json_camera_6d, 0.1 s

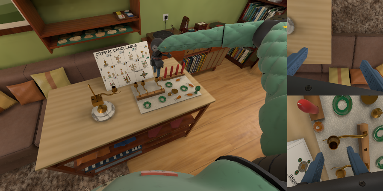R 98 -170 875, 5 68 73, 35 67 -65, 48. L -715 -113 318, 3 63 77, -99 15 -8, 110. Base. Head -9 50. Camera 707, -3 -63 -78
{"right": {"position": [0.098, -0.170, 0.875], "rotation": [0.935, -0.292, 0.201, 0.350, 0.674, -0.651], "gripper": 0.048}, "left": {"position": [-0.715, -0.113, 0.318], "rotation": [0.164, 0.760, -0.628, -0.986, 0.149, -0.077], "gripper": 0.110}, "base": [0.000, 0.000, 0.000], "head": [-0.163, 0.875]}

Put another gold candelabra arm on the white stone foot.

{"right": {"position": [0.103, -0.163, 0.889], "rotation": [0.946, -0.271, 0.179, 0.320, 0.683, -0.656], "gripper": 0.048}, "left": {"position": [-0.718, -0.112, 0.316], "rotation": [0.167, 0.761, -0.627, -0.985, 0.152, -0.079], "gripper": 0.110}, "base": [0.000, 0.000, 0.000], "head": [-0.163, 0.875]}
